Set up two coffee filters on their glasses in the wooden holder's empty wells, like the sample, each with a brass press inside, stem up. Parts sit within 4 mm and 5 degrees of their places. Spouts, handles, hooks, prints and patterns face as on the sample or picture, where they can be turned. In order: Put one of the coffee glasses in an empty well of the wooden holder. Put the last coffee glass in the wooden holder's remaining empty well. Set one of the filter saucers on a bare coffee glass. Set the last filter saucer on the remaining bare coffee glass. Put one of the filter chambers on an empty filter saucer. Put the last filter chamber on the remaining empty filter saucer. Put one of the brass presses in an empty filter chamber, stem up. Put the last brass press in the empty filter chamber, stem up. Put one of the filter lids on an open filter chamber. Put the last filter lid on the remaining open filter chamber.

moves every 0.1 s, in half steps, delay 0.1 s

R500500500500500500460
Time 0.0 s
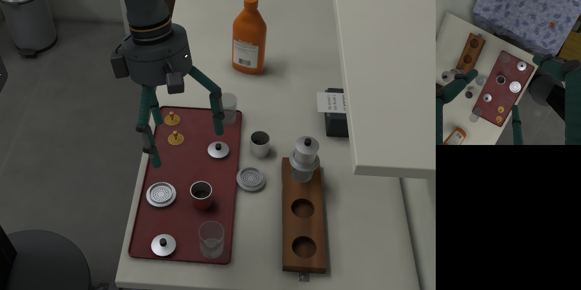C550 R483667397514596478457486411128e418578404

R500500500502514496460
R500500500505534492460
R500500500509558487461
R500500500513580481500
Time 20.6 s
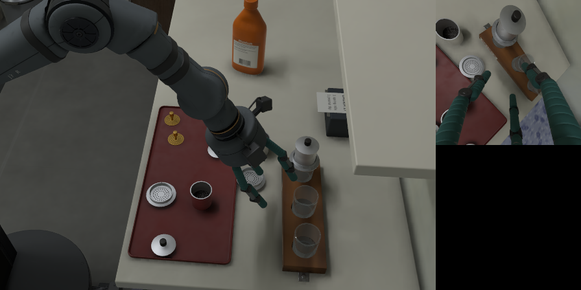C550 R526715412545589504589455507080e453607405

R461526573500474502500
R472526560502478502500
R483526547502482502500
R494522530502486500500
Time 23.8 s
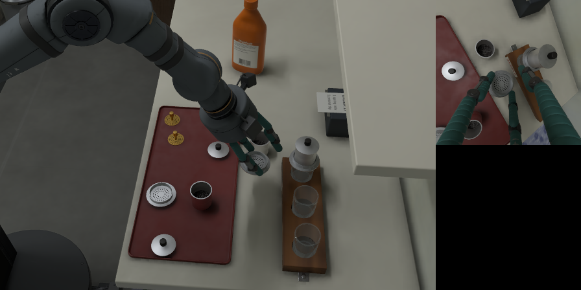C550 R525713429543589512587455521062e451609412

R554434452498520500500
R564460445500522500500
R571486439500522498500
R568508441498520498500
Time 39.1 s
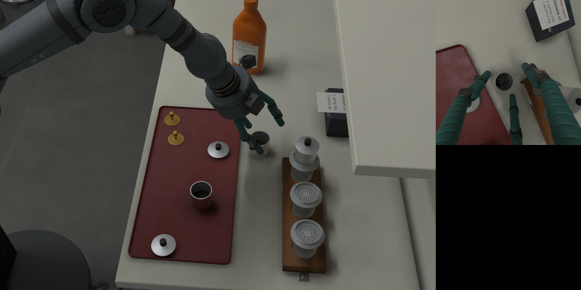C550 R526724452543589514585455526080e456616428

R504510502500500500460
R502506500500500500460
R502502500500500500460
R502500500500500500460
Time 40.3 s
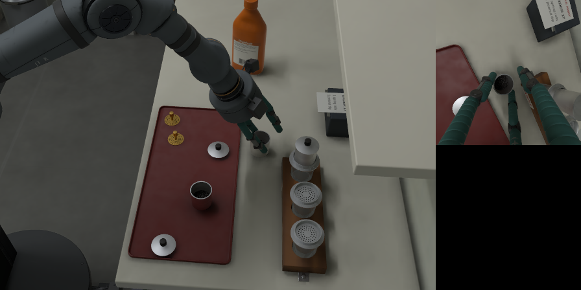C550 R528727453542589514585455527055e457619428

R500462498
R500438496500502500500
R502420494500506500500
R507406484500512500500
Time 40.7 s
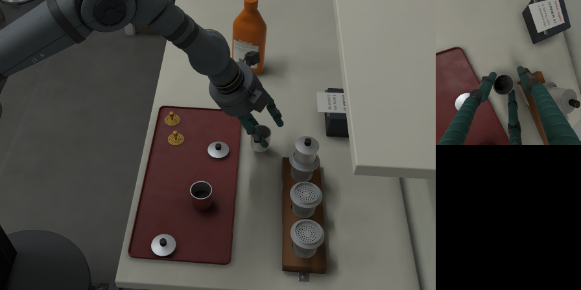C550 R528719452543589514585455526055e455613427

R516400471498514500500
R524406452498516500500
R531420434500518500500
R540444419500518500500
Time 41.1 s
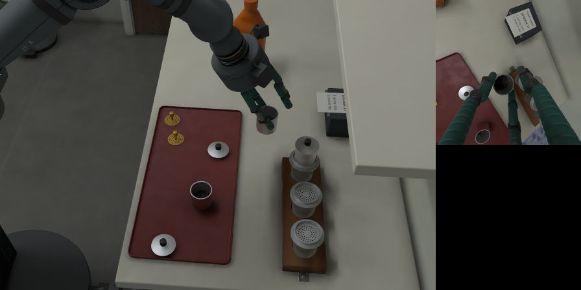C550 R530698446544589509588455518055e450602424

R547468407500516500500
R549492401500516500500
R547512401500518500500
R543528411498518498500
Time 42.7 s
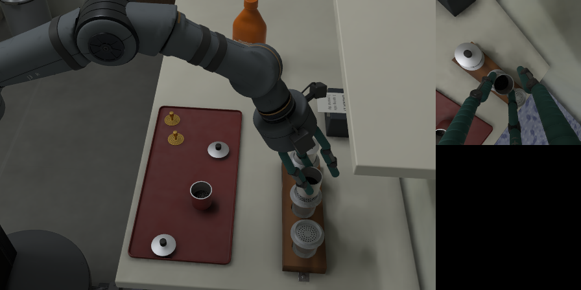C550 R549702406545589497589455492055e461615408

R500504502
R498506504
R500510502
R500514500
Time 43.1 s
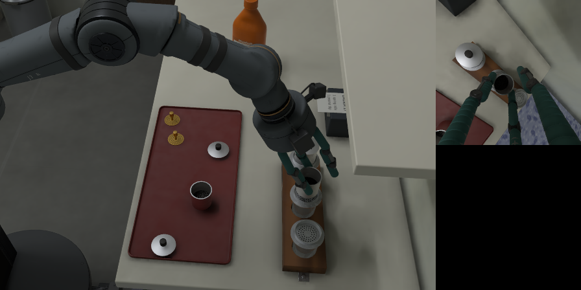C550 R549703406545589497589455492055e461616408

R500516500
R500516500
R500512500
R500508500
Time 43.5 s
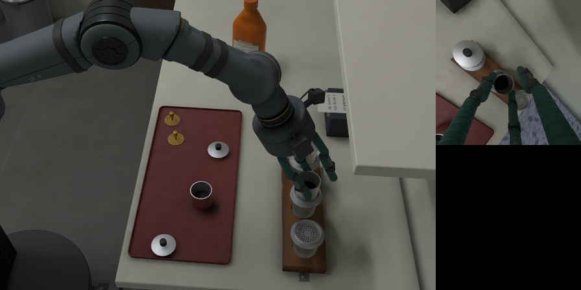C550 R549707406545589497589455492055e462617408

hold
hold
R500502500500500502514
hold
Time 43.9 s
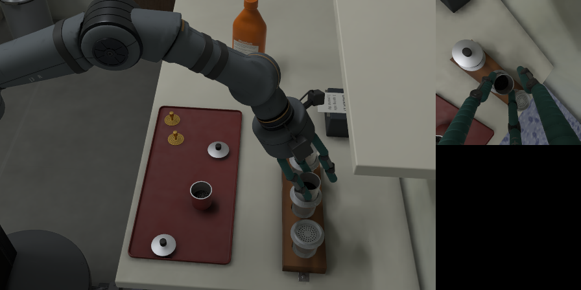C550 R549707406545589497589455492055e462618408

R500500500
hold
hold
hold
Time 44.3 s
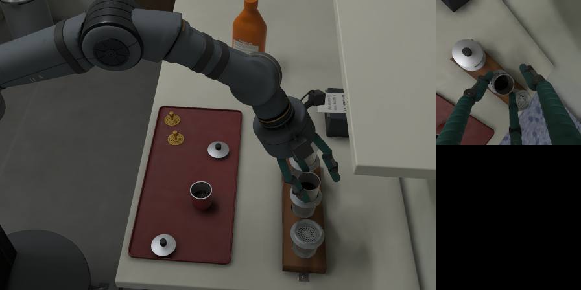C550 R549708406544590497589456492069e462618408

R500498500
R494484502
R482470501
R460466503500496500500
R433474507500492500510
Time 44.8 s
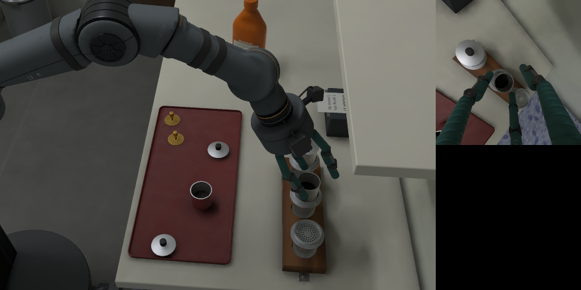C550 R547704406544590497589456492069e461615408

R411488510500486500500
R399504509500482502500
R393516510500480504500
R393524512500478504500
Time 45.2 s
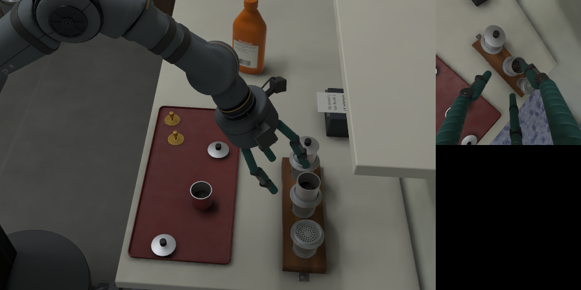C550 R530701408545589500589455501079e449601405

R395528512500476504500
R397532511502476504500
R403536511502478504500
R413538512500478504500
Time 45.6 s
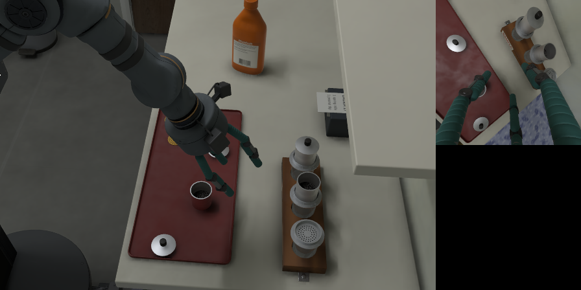C550 R507707411543590508588456516079e436596400

R433538513500480504500
R453536513502482504500
R475530508502488502500
R492522505502494502500
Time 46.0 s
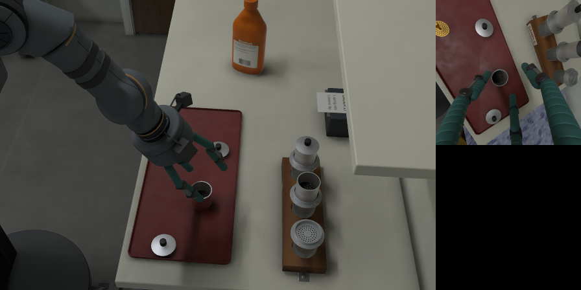C550 R491715413540591513586458529079e425603397

R500512504
hold
R500500500500498500500
hold
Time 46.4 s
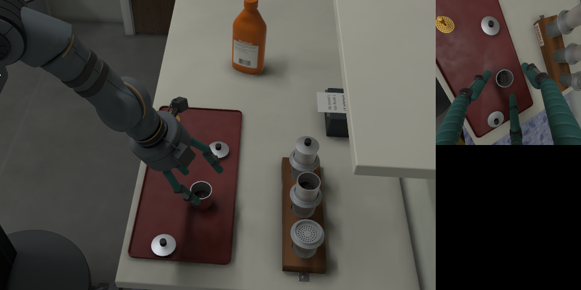C550 R490718414539591515586458531079e424606396

hold
R506510502
R510520503
R512526503
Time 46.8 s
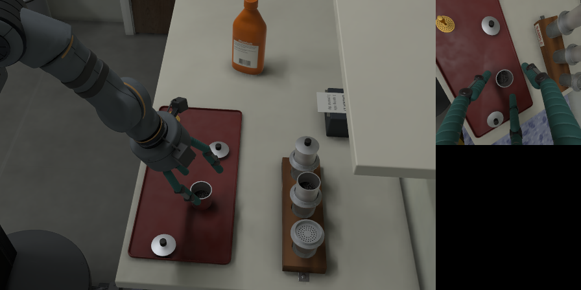C550 R491719414539591515585458531079e424607396

R512528503
R512524503
R508518503500500498460
R504510502500500498460
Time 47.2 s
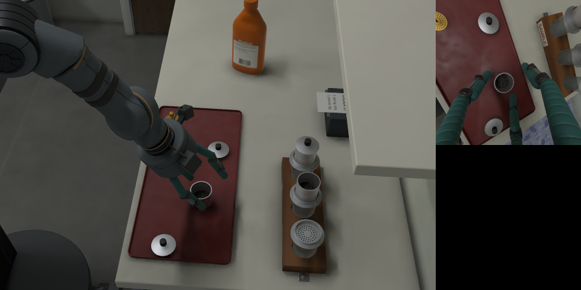C550 R493724415539591515585458531079e427612397

R502504502500500500460
R502504500500500500460
R502502500500500500460
R500500500500500500460
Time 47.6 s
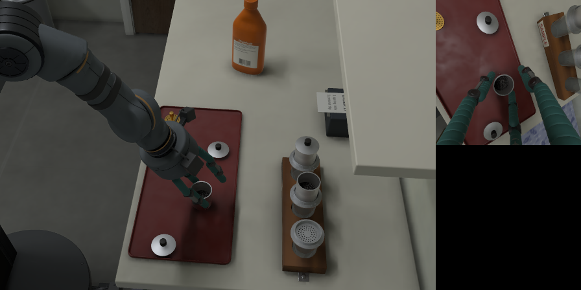C550 R494726415539591515585458532056e428614397

R500500500500500500460
R500500500500500500460
hold
hold
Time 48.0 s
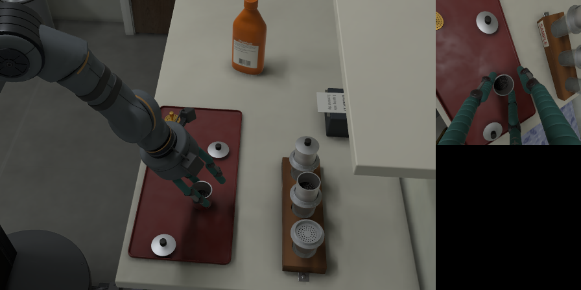C550 R494726415539591515585458532054e428614397

hold
R500484500
R504466498500502500500
R519454489500506500500
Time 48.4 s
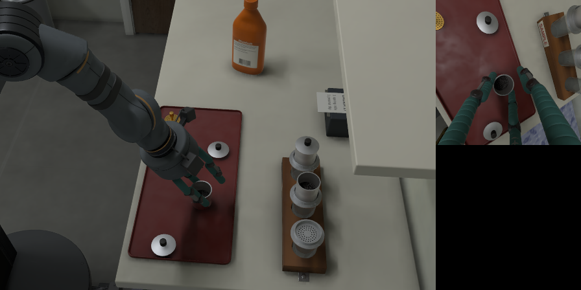C550 R494725415539591515585458532054e428613397

R540450477500510500500
R561450464500514502500
R573454457500520502500e545472493
R580458454500524500500
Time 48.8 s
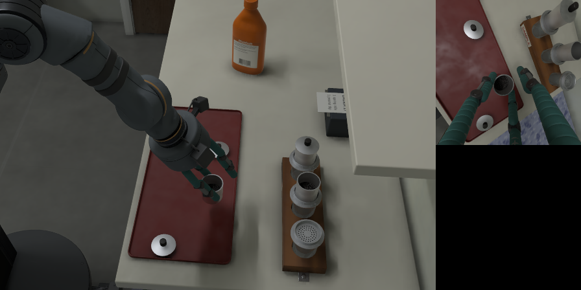C550 R502714410540591513587458525054e433604396

R580460452498524498500
R580464450498524498500
R582470450498524498500
R586474448498526498500
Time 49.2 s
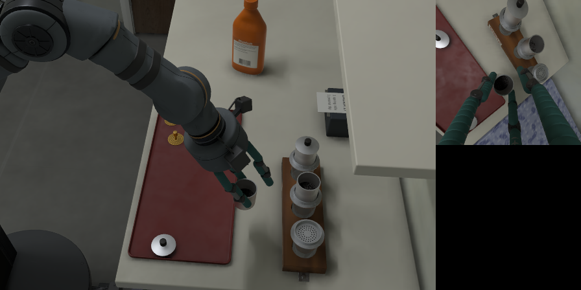C550 R519705400541591506591459509054e443603395

R584476448498526498500
R580482452498524498500
R573488455498524498500
R561500462498520498500
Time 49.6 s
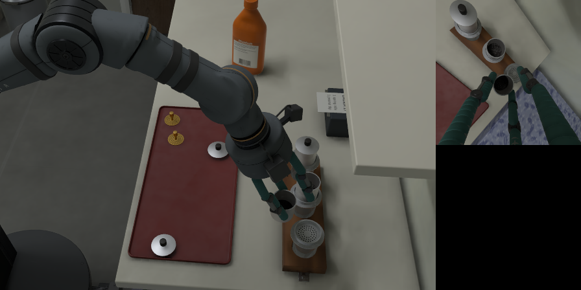C550 R537700389541591498591459493054e453609395

R546508471498516498500
R527512482498512498500
R513514491498508498500
R504508498
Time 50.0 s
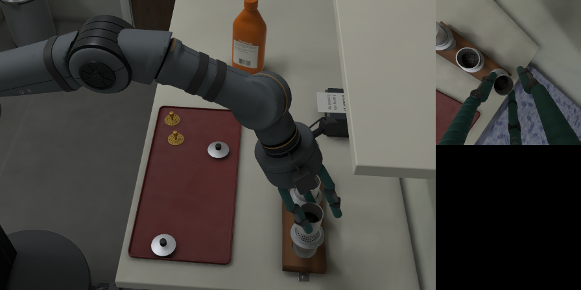C550 R547701382540591492589459481054e461619396

R502502500
R500500500
hold
hold
hold
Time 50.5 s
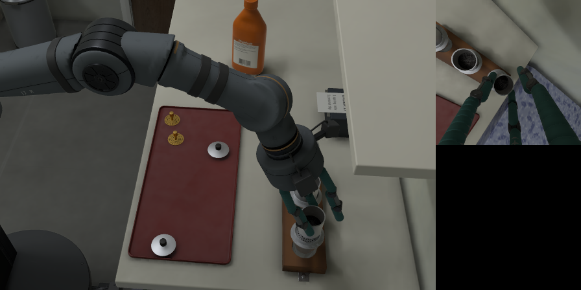C550 R548703382541591491589458480054e462620397

R500504502
R498508502
R498512502
R500512500
R500514500
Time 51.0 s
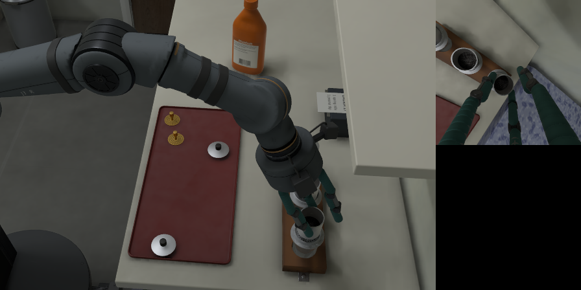C550 R548704382541591491589458480054e462620397

R502514500
R500512500
R500508500
R500506500
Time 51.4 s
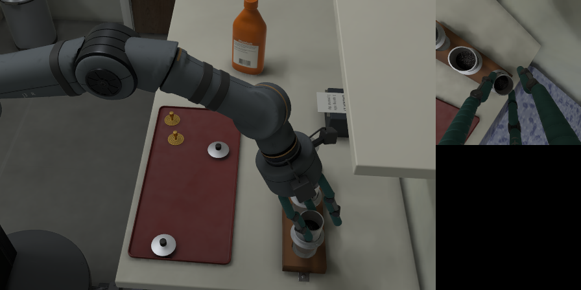C550 R548707382541591491589458480054e462622396

hold
hold
R500502500500500500515
hold
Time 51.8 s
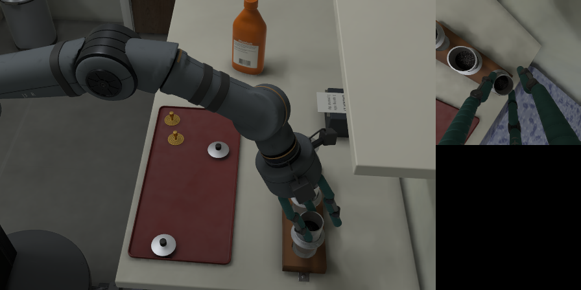C550 R548708382541591491588458480054e462623396

hold
hold
hold
hold
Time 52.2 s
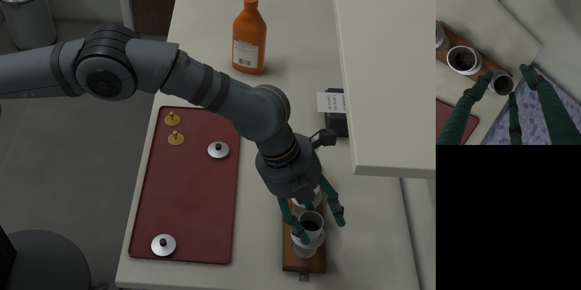C550 R548708382541591491588458480069e462623396

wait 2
R494486502
R486470505
R469458514500496500500
R454458527500492500464e458440499
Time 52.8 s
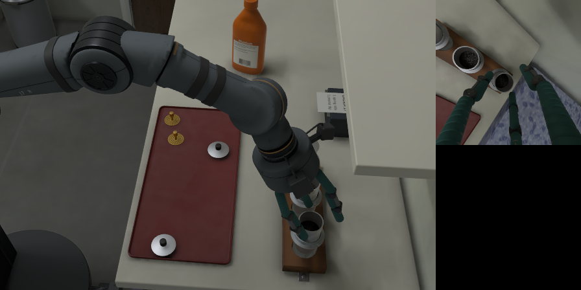C550 R546704383541591491588458480069e461619397

R439468546500486502500
R428482559502482502500
R423492569502480502500
R423500569502480502500
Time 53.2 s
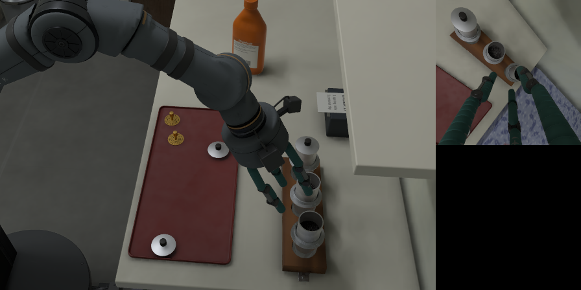C550 R532698394542590496590457490049e450605398

R423506569500480502500
R425510569500480502500
R425512571502480504500
R427514571502480504500
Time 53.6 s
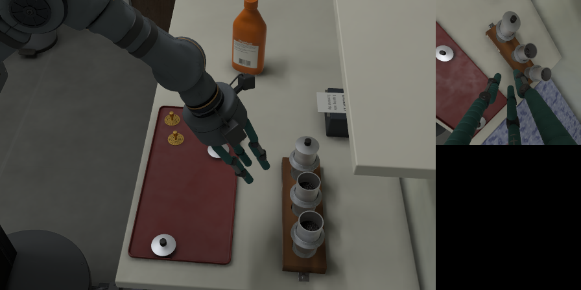C550 R515699409543590502590457505033e440596402

R427516569502480502500
R427518571502478502500
R427520573500478502500e474494528
R429524573500480502500e472502528
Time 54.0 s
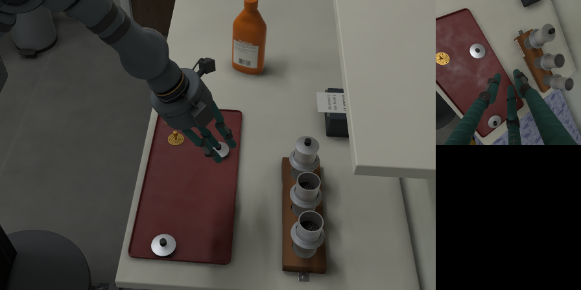C550 R499702424541591509589458518033e433591407

R429526573502480502500
R427530573502480502500
R428536575502478502500
R433538573502478502500
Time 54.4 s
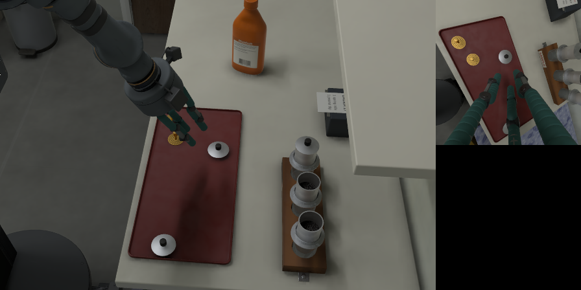C550 R484708440539591514585458532033e424594412

R441540568500480502500
R449542561500480500500
R464540550502482500500
R479536537502484502500
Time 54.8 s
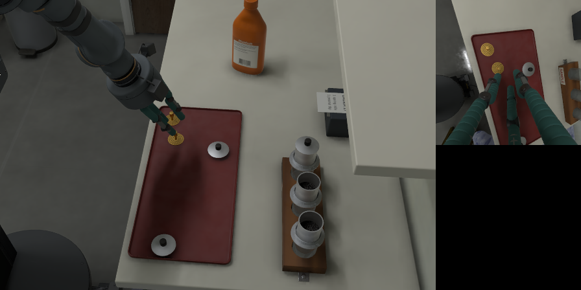C550 R473716454536591520579459545033e417601419

R492530522502490502500
R501522510502494500500
hold
R500502500500500500500
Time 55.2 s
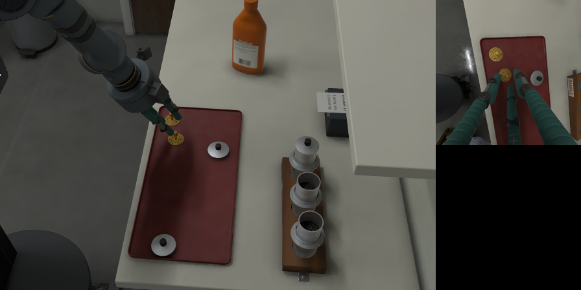C550 R471722458534591523576459550033e419606422

R500500500
hold
R500502500
R504510500
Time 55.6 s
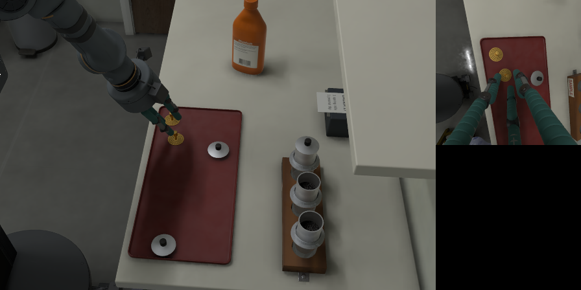C550 R471722458534591523577459549033e419606422

R510518503
R514524505
R514528505
R510524505498500500500
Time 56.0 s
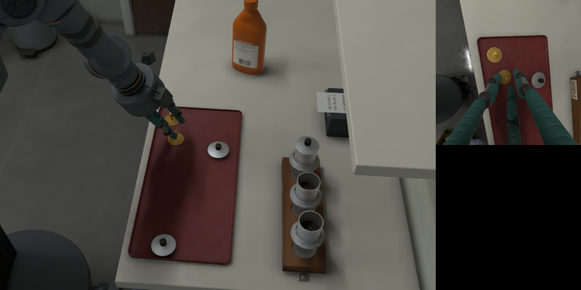C550 R473726459534591523577459550033e421609423

R506516502498500500467
R504510502500500500500
R502506500
hold
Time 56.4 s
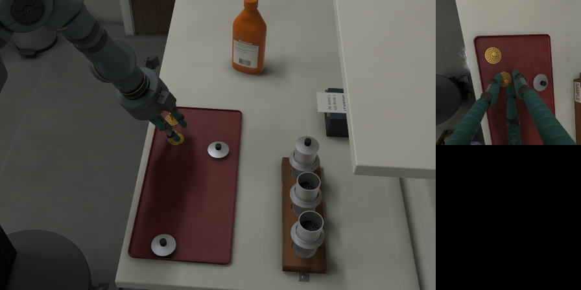C550 R475730460534591522577460550026e423613424

R500500500
hold
hold
hold
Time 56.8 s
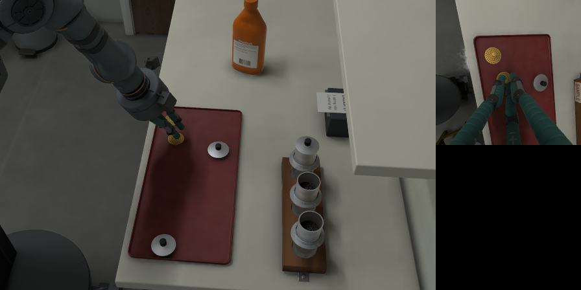C550 R475730459534591522577459550013e423614424

hold
R500500500
hold
hold
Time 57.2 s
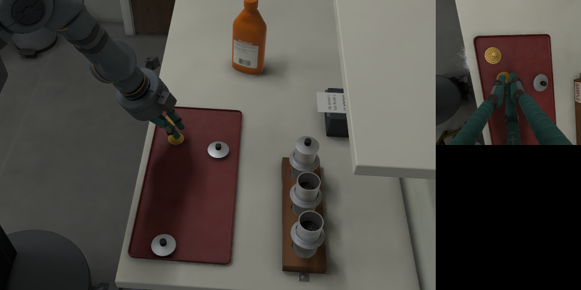C550 R475730459534591522577459550013e423614424

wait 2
R502482500
R504464496
R517448485500504500500
R536440475500508500500
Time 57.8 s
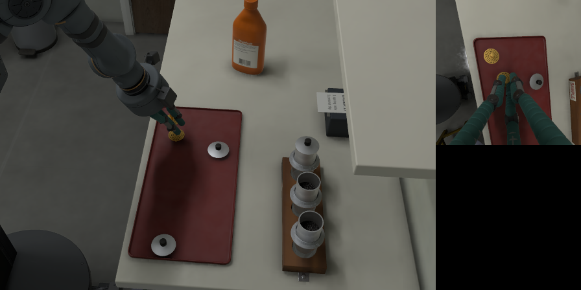C550 R475725459534591522577459549013e423610424

R557438460500514500500e536444481
R572444449498518502500
R578448444498520502500e538462479
R584452442498522500500e520484469
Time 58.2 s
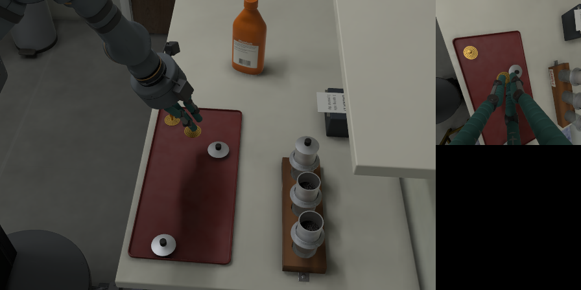C550 R488712450536592519582460541013e431597421

R587452434500522498500
R585458434500522498500
R587464436498522498500
R587466438498522498500
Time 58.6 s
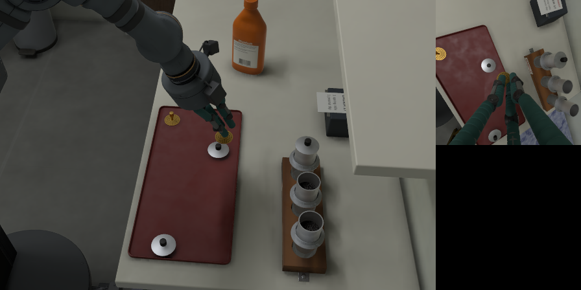C550 R506702436538592513588460526013e436595414

R587468436498522498500
R587470434498522498500
R587476436498522498500
R589480438498522498500
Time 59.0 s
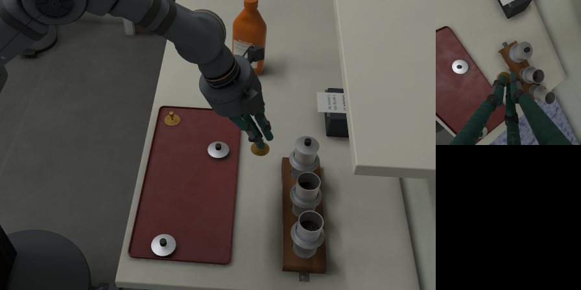C550 R525695422539592506591460512013e444598410

R583486440498520498500
R576494443498520498500
R561506456498518498500
R546516467498516498500
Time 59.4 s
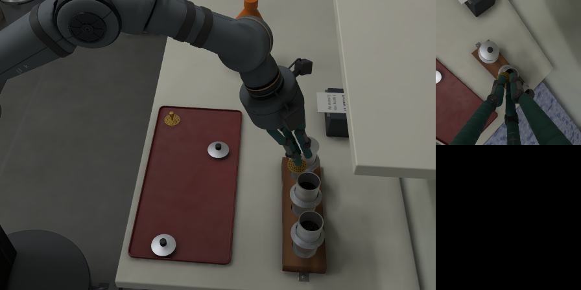C550 R542693410539592500592461498013e456607408

R527518482498510496500
R511516493500506498500
R502510498
hold
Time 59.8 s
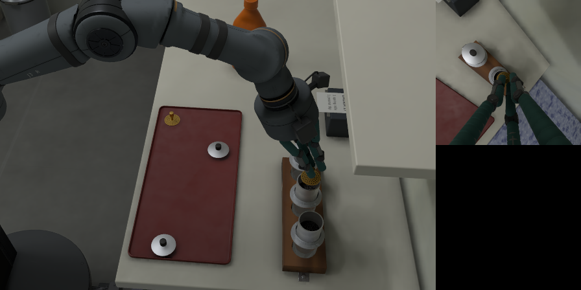C550 R547697406540592497591460491013e461614408

hold
hold
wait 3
R498502502
R498506504
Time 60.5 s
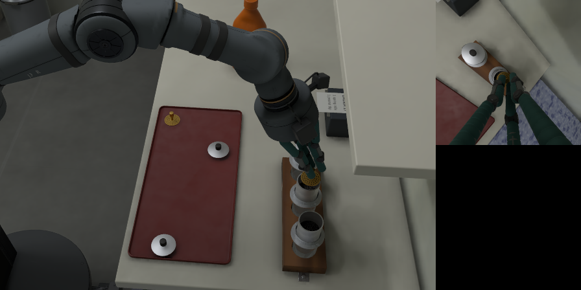C550 R547697406540592497591460491013e461614408

R498510502
R500514500
R500516500
R500514500
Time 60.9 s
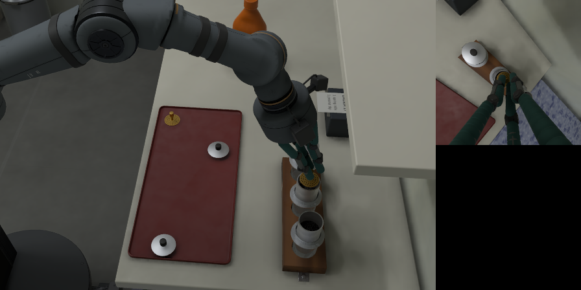C550 R547699407540592497591460491013e461615409

R500516500
R500520500
R500520500
R500514500
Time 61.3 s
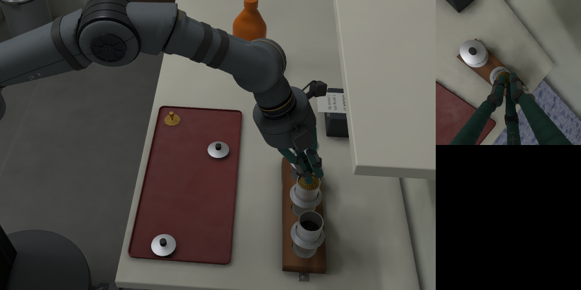C550 R547703407540592497591460491013e462617408

R500508500
R500506500
hold
hold
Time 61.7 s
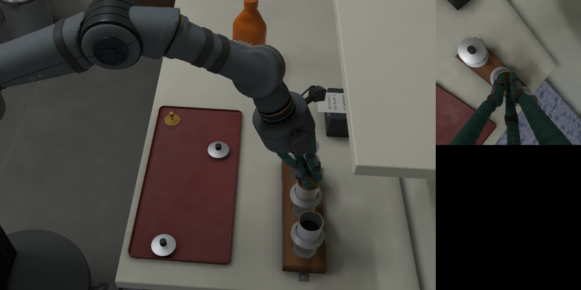C550 R547705407540592497591460491013e462618408

R500500500
hold
R500500500500500500510
R500500500500500500503
hold
